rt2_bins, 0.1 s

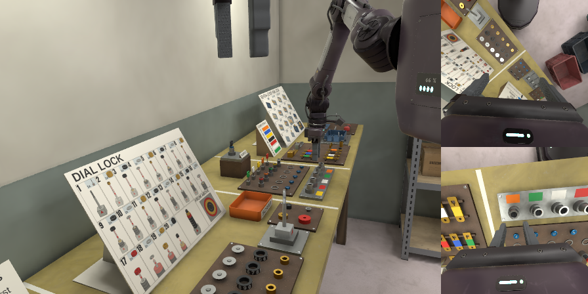R -47 -656 59, 1 0 -100, 69 72 0, 36. L 511 -4 476, 0 0 -100, 0 100 0, 110. Base. Camera 674 413 471, -28 -92 -27, -95 31 -6

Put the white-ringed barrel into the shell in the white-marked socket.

0 141 115 130 128 128 128 172 128 128 128 128 128 128 0 128 128 128
